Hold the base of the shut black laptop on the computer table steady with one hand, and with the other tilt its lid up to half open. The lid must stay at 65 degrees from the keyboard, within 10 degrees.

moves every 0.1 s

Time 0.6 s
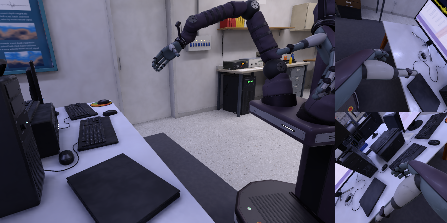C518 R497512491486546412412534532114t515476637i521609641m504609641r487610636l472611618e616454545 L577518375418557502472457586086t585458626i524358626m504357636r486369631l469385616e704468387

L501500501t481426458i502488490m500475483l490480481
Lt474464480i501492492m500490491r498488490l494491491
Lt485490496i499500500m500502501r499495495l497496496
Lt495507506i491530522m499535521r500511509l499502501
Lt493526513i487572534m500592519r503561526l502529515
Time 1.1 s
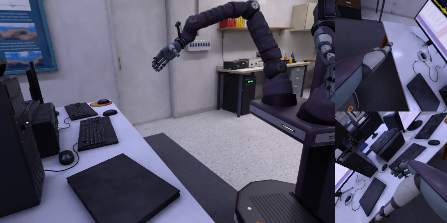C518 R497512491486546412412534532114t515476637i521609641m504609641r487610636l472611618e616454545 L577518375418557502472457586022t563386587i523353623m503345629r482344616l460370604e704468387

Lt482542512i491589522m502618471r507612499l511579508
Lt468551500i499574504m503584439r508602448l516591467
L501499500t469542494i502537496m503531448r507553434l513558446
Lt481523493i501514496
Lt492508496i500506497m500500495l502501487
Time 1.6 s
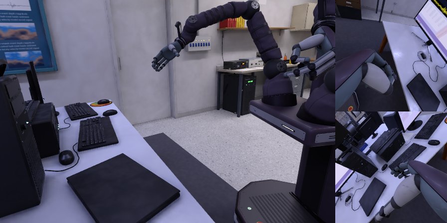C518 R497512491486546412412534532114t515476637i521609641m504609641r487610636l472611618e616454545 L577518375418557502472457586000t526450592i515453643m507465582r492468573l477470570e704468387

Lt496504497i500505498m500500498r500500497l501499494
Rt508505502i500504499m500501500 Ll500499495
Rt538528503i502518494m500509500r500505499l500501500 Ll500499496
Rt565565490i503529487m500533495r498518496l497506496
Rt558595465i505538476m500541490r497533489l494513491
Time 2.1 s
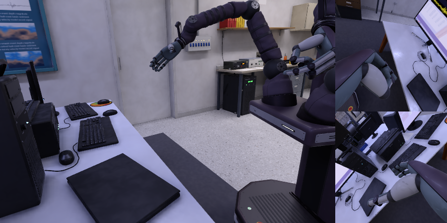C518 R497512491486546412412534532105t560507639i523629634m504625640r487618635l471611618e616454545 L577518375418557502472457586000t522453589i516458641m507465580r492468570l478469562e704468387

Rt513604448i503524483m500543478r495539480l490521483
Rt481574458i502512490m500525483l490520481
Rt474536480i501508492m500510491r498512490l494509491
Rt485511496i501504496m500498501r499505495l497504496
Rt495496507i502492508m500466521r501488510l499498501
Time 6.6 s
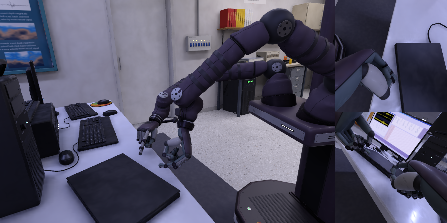C518 R472606437483586451460449424000t535589605i530618640m505531567r491529561l479530556e558537534 L489597399421559485443436552000t522453589i516458641m507465580r492468570l478469562e583488408

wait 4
R501498500
R502497500 L502498500
hold
hold
R501499500 L501499500
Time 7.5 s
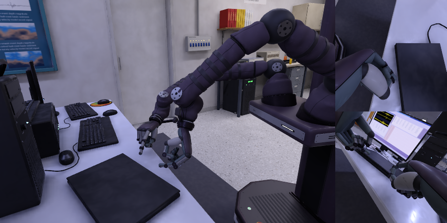C518 R472606436483586451460449424000t535589605i530618640m505531567r491529561l479530556e558537534 L490597399421559485443437552000t522453589i516458641m507465580r492468570l478469562e583488408

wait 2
R501502498 L500502499
R500508496 L499507496
R498514494 L497513494
R496518493 L496517493e491515502
R495515494 L495515493
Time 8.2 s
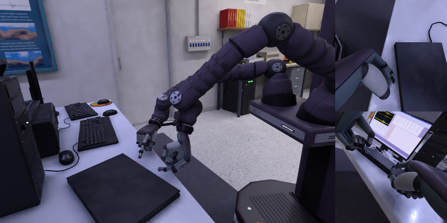C518 R471610435483586451460449424000t535589605i530618640m505531567r491529561l479530556e558540531 L489600397421559485443437552000t522453589i516458641m507465580r492468570l478469562e581491408

R495511495 L495511494
R495505496 L495505495
R497502496 L496502496
R498500497 L497500497
R499500498 L498498498
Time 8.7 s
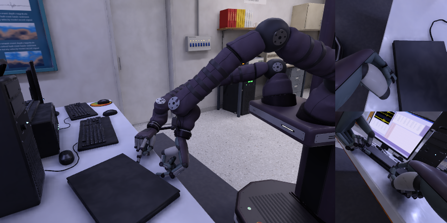C518 R469613433484586451460449424000t535589605i530617640m505531567r491529561l479530556e558544526 L487604395421559485443437552000t522453589i516458641m507465580r492468570l478469562e580494407

R499501499 L498497498
R500502500 L499496498
R501503501 L499494498
R502504501 L499493498
R502504501i499499501 L500492499
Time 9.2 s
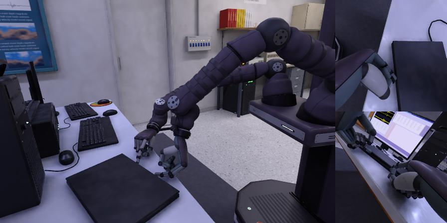C518 R469614433483585451460448424000t535589605i530620639m505531567r491529561l479530556e558545526 L486603394421559485443437552000t522453589i515456641m507465580r492468570l478469562e580494407

R502504501 L500491499
Ri499496502 L501489499
L501486499i501505498
Ri498494503 L501482499
Ri498493503 L500477499i501508497
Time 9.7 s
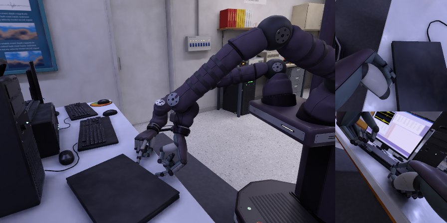C518 R469615433483585450460448425000t535589605i531623638m505531567r491529561l479530556e558546526 L486600394421559485443437552000t522453589i514447645m507465580r492468570l478469562e581492406

Ri497493503m501500500 L499474498i502513496
L499470497i503515495
Ri497492503 L498471496i503517494
Ri497491504 L498472496i503518493
Ri497490504 L498479498i504520492
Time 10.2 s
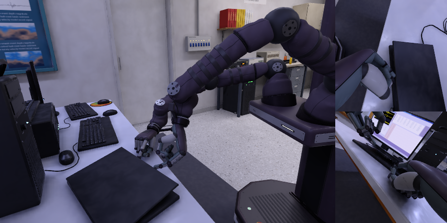C518 R469615432483585450460448425000t535589605i531623638m506531567r491529561l479530556e558546526 L485591393421559485443437552000t522453589i513445646m507465580r492468570l478469562e584487404

Ri497489504 Li504521491
Li504522490
Ri497489503 Li504520491
Ri498488504 Li504521490
Ri498486504 Li504522489
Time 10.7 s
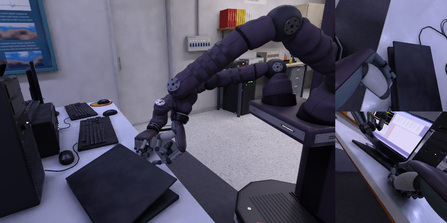C518 R469615433483585450460448425000t535589605i529621639m506531567r491529561l479530556e558546526 L484587392421559485443437552000t522453589i514449644m507465580r492468570l478469562e585486404

R502499498i498485504 L502502499499501501500i504523488
R503493494502502499500i499485504 L505511498499502501500i505523488
R503487492 L503519501i504522488
R501483492i500487504 L497523509i503520488
R495484491i501501500m499500500 L486526516500501500500i500502499
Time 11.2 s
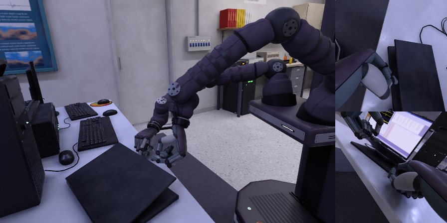C518 R469611431483585451458449425000t535589605i527606643m506531567r491529561l479530556e558542526 L484592393420559486444436553000t522453589i519474630m507465580r492468570l478469562e583489404

R490489488i502509498 L475521520i498492506
R488497486501500500500i502511497 L467512520i498490507
R488504486503500499500 L464504520
R491509490505500498500 L468496517i499495502
R495511495507500498500 L476491512i499495502
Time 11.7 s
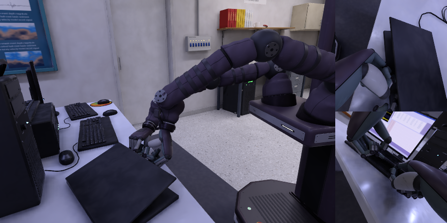C518 R465610426484587453458451424000t535589605i530617640m505531567r491529561l479530556e558543513 L472598400420559486444437554000t522453589i517465637m507465580r492468570l478469562e575502409

R500510499508500498500 L486486506i499495502
R503507502508500497500 L493485501
R504506503509500497500 L496485498499500501500
R505506502508500497500 L498487497499500502500i500499501e501495504
R505506502507500497500 L498486497498500503500
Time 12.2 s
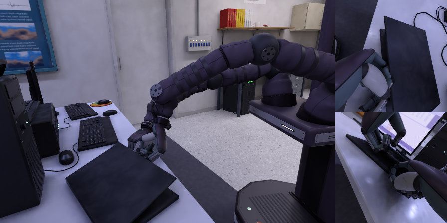C518 R464612426486591462456460420000t535589605i531625637m505531567r491529561l479530556e559541507 L467592402420558486445437554000t522453589i516458640m507465580r492468570l478469562e575503411

R506507502i498492503 L497482496497500503500i500500501
R506507502i497491504 L495477495497500504500
R506507502504500499500i497488505 L494472494496500504500
R506506503i498485507 L494468494496500504500
Ri498483507 L493468493496500504500i501508497
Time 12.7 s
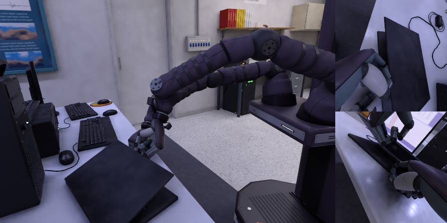C518 R465613426487592464456462419000t535589605i529630634m505531567r491529561l479530556e558540508 L465585400417553484448436557000t522453589i514450644m507465580r492468570l478469562e576500412

Ri499481508 L492470492496500504500
R505505503i499479509 L491472491496500504500
Ri499478509 L490472489496500505500
Ri499476509 L489473488496500505500i503515494
Ri499474510 L489474488496500505500i503517494
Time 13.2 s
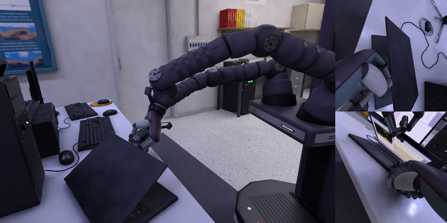C518 R465613427487592464455462419000t535589605i530629635m505531567r491529561l479530556e558539509 L461576397414548482451436560000t522453589i514448644m507465580r492468570l478469562e577497412

R505507503i499473510 L488476488495500505500i503515494
Ri499473510 L487476488495500505500i503516493
Ri499472510 L487477488496500505500i503518492
Ri498470510 L486478488496500505500
Ri498469510 L486478487496500505500i504518491
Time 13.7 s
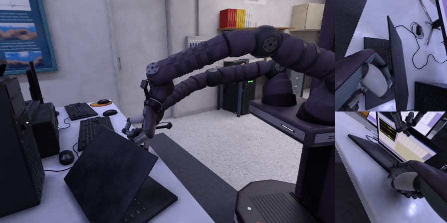C518 R465612427486592463455461419000t535589605i530627636m505531567r491529561l479530556e558539510 L457569393412544479454437563000t522453589i515453642m507465580r492468570l478469562e577498413

Ri498467510 L486479488496500506500i504518491
Ri498465510 L486480487497500506500
Ri497464510 L486481487497500505500
Ri497464509 L485482487497500505500i500503497
Ri497464509 L485483487496500505500i502503499
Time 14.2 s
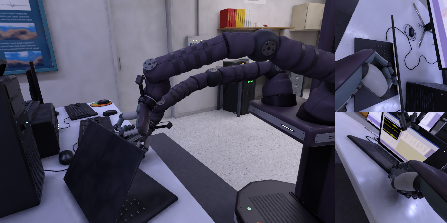C518 R465612427486592463455461420000t535589605i530624638m505531567r491529561l479530556e558539510 L451563387410537478458438566000t522453589i518474631m507465580r492468570l478469562e575501412

L485484487496499505500i501498501
Ri498464508 L487488487497499504500i497494505
L490491489i496492505
L493493491i496491506
Ri497464507 Li495490506
